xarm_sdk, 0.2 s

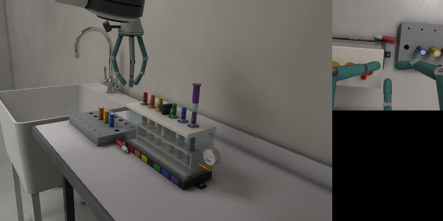R 530 -283 221, 1 -1 -100, 65 76 0, 28, tips 0 -21 200, 18 10 199, -18 10 199. Base. Camera -109 -895 411, 77 56 -30, 60 -80 5
arm.set_servo_cartesian([529.5, -283.1, 221.4, -179.7, 0.9, 139.3])
arm.set_gripper_position(138)
arm.move_thumb(0.0, -20.9, 199.6)
arm.move_index(17.9, 10.3, 199.2)
arm.move_middle(-17.5, 10.2, 199.3)
base.move(0.0, 0.0, 0.0)

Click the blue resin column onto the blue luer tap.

arm.set_servo_cartesian([538.1, -227.7, 182.9, -180.2, 0.4, 142.2])
arm.set_gripper_position(141)
arm.move_thumb(0.0, -21.2, 199.7)
arm.move_index(18.3, 10.4, 199.3)
arm.move_middle(-17.9, 10.3, 199.4)
base.move(0.0, -0.1, 0.0)
